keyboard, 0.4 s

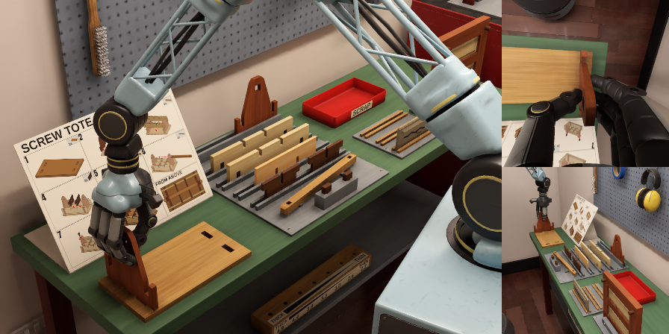R -249 934 1170, -3 99 -13, -70 -11 -70, 6, tips 0 -15 176, 30 14 178, 0 14 178, -30 13 178. Camera 1043, 0 54 84, 100 0 0

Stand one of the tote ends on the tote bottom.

> f4 z2 thumb 0 -26 13 index 0 14 5 middle 0 14 6 ring 0 14 6
